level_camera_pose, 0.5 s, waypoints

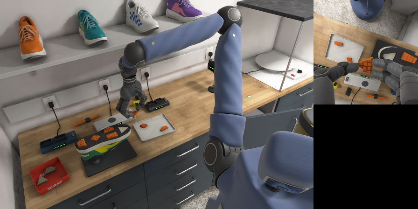R -144 694 880, -1 100 0, -73 0 -69, 31, tips 0 -29 160, 15 25 160, -15 25 160. Base. Camera 1680, -3 59 80, 100 4 0
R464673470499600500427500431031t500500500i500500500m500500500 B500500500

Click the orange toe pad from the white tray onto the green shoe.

R451674455499600499413499450016t500518491i500486493m500485493
